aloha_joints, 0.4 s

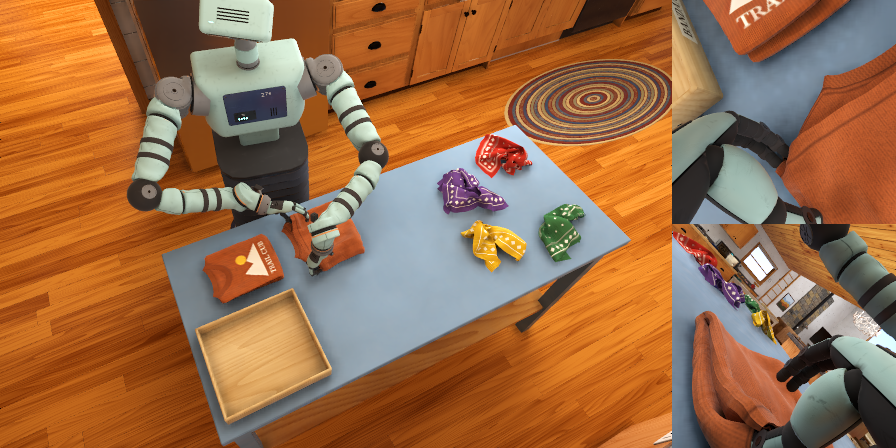R joints 70 40 -103 119 -24 -40 115, 348 64 885, 22 50 -84, 35 76 54, 50, tips 12 8 104, 18 71 105, 3 71 105. L joints 71 31 -66 70 103 -96 16, 519 105 876, -23 49 -84, -36 76 54, 51, tips 13 -8 104, 18 -71 105, 3 -71 105. Torso joints 281. Base. Camera 1192 -81 2098, -54 18 -82, 27 96 3
[1.240, 0.533, -1.155, 1.226, 1.791, -1.675, 0.277, 0.63, 0.013, -0.008, 0.104, 0.018, -0.071, 0.105, 0.003, -0.071, 0.105, 1.229, 0.703, -1.798, 2.073, -0.421, -0.705, 2.009, 0.62, 0.012, 0.008, 0.104, 0.018, 0.071, 0.105, 0.003, 0.071, 0.105, 0.281, 0.000, 0.000, 0.000]

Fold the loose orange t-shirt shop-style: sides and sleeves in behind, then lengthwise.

[1.241, 0.522, -1.156, 1.212, 1.787, -1.672, 0.273, 0.53, 0.013, -0.012, 0.104, 0.018, -0.068, 0.105, 0.003, -0.069, 0.105, 1.221, 0.708, -1.798, 2.073, -0.432, -0.701, 2.010, 0.51, 0.013, 0.014, 0.104, 0.018, 0.066, 0.105, 0.003, 0.068, 0.105, 0.281, 0.000, 0.000, 0.000]
